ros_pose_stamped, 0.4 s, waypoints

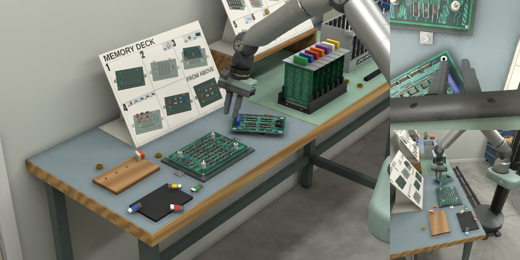R 625 -156 69, 15 14 -98, 98 -15 13, 20. Base. Camera -7 1537 1004, 36 -80 -48, -92 -40 -2
pose: {position: {x: 0.6253, y: -0.1557, z: 0.0694}, orientation: {x: -0.752, y: -0.651, z: -0.104, w: 0.004}}
gripper: {position: 0.0198}
base: {forward: 0.0000, left: 0.0000, turn_left: 0.000}

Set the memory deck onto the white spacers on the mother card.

pose: {position: {x: 0.6149, y: -0.1957, z: 0.0601}, orientation: {x: -0.626, y: -0.780, z: -0.006, w: -0.001}}
base: {forward: 0.0000, left: -0.0001, turn_left: 0.000}
